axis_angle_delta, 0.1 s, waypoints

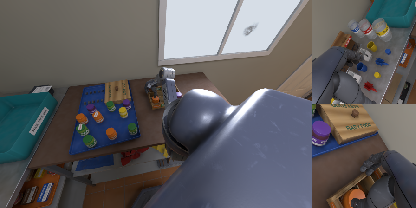R 437 -538 126, 1 -1 -100, 98 -21 1, 56, tips 15 11 125, 24 82 126, 6 82 126, -10 40 64, -22 40 56. L 429 355 347, 0 0 -100, -99 -15 0, 96, tips 15 12 123, 21 -106 124, 4 -106 125, -13 -107 122, -28 -104 102. Base. Head -56 47. Camera 77 -66 663, 38 -56 -73, -83 -56 0

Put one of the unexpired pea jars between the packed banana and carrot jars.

right position: 1.7 2.0 0.0; rotation: 0.57 0.45 0.68 1.4; gripper: 5.6; thumb: 0.0 0.0 0.0; index: 0.0 0.0 0.0; middle: 0.0 0.0 0.0; ring: 0.0 0.0 0.0; little: 0.0 0.0 0.1
left position: 0.0 0.0 0.0; rotation: -0.98 0.19 -0.02 0.1
base: 0.0 0.0 0.0
head: 0.2 -0.1
